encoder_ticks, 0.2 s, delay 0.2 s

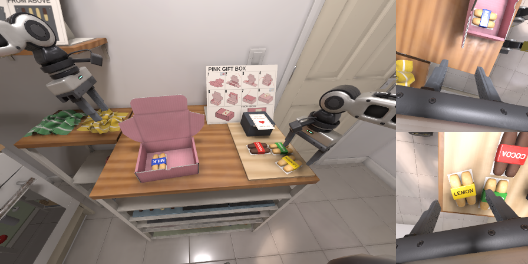R joints 101 86 -108 110 88 -83 -80, 359 -420 96, 0 0 -100, 97 25 0, 82. L joints 109 42 -104 74 114 -87 -60, 529 233 230, 0 -21 -98, -100 1 0, 50. Torso joints 447. Base. Head -10 42. Camera 122 -14 467, 73 -13 -67, -17 -98 0
3192,3024,818,3298,3051,1105,1135,82,3291,2525,865,2888,3350,1055,1369,50,447,0,0,2048,1935,2526

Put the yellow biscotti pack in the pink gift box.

3091,2988,772,3278,2999,1244,1162,82,3291,2525,865,2888,3350,1055,1369,50,447,0,0,2048,1935,2526
